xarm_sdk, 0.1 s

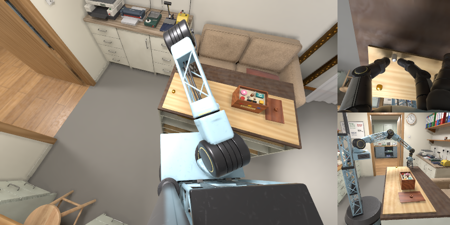R 834 30 45, -21 3 -98, -17 -99 0, 19, tips 0 -22 176, 30 125 157, 0 20 178, -30 124 157. Camera 2 201 951, 43 -2 -90, -5 -100 0
arm.set_servo_cartesian([834.1, 30.4, 45.0, 179.8, 12.2, -9.7])
arm.set_gripper_position(104)
arm.move_thumb(0.0, -22.0, 176.1)
arm.move_index(30.3, 124.5, 156.9)
arm.move_middle(0.0, 19.9, 178.3)
arm.move_ring(-30.3, 124.4, 157.1)

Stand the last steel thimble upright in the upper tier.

arm.set_servo_cartesian([834.3, 30.5, 37.8, 179.8, 12.1, -9.7])
arm.set_gripper_position(0)
arm.move_thumb(0.0, -16.0, 176.1)
arm.move_index(30.3, 124.5, 157.3)
arm.move_middle(0.0, 14.9, 178.3)
arm.move_ring(-30.3, 124.3, 157.5)
